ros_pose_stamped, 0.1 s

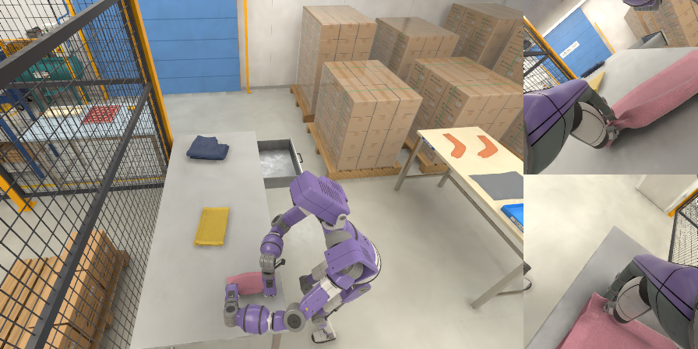R 358 85 829, 0 -27 -96, 0 96 -27, 0, tips 15 42 123, 20 57 125, 5 55 124, -12 51 122. L 548 75 826, 0 -38 -93, -1 93 -38, 0, tips 17 -44 122, 21 -61 126, 4 -57 125, -12 -53 121. Base. Camera 485 727 2262, -8 -73 -68, -99 11 1
right_pose: {position: {x: 0.3578, y: 0.0845, z: 0.8286}, orientation: {x: 0.002, y: -0.990, z: 0.139, w: 0.001}}
right_gripper: {position: 0.0000}
right_thumb: {thumb_x: 0.0151, thumb_y: 0.0423, thumb_z: 0.1226}
right_index: {index_x: 0.0200, index_y: 0.0572, index_z: 0.1251}
right_middle: {middle_x: 0.0046, middle_y: 0.0553, middle_z: 0.1244}
right_ring: {ring_x: -0.0124, ring_y: 0.0511, ring_z: 0.1219}
left_pose: {position: {x: 0.5484, y: 0.0746, z: 0.8264}, orientation: {x: 0.003, y: -0.981, z: 0.192, w: 0.000}}
left_gripper: {position: 0.0002}
left_thumb: {thumb_x: 0.0169, thumb_y: -0.0437, thumb_z: 0.1220}
left_index: {index_x: 0.0215, index_y: -0.0605, index_z: 0.1257}
left_middle: {middle_x: 0.0038, middle_y: -0.0574, middle_z: 0.1252}
left_ring: {ring_x: -0.0124, ring_y: -0.0527, ring_z: 0.1215}
base: {forward: 0.0000, left: 0.0000, turn_left: 0.000}

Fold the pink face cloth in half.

right_pose: {position: {x: 0.3537, y: 0.0850, z: 0.8303}, orientation: {x: 0.001, y: -0.990, z: 0.139, w: -0.001}}
right_thumb: {thumb_x: 0.0189, thumb_y: 0.0685, thumb_z: 0.1094}
right_index: {index_x: 0.0197, index_y: 0.0386, index_z: 0.1170}
right_middle: {middle_x: 0.0048, middle_y: 0.0478, middle_z: 0.1210}
right_ring: {ring_x: -0.0124, ring_y: 0.0510, ring_z: 0.1219}
left_pose: {position: {x: 0.5445, y: 0.0751, z: 0.8291}, orientation: {x: 0.002, y: -0.981, z: 0.193, w: -0.002}}
left_gripper: {position: 0.0000}
left_thumb: {thumb_x: 0.0191, thumb_y: -0.0669, thumb_z: 0.1097}
left_index: {index_x: 0.0200, index_y: -0.0411, index_z: 0.1177}
left_middle: {middle_x: 0.0043, middle_y: -0.0489, middle_z: 0.1214}
left_ring: {ring_x: -0.0124, ring_y: -0.0526, ring_z: 0.1214}
base: {forward: -0.0351, left: 0.0027, turn_left: 0.000}
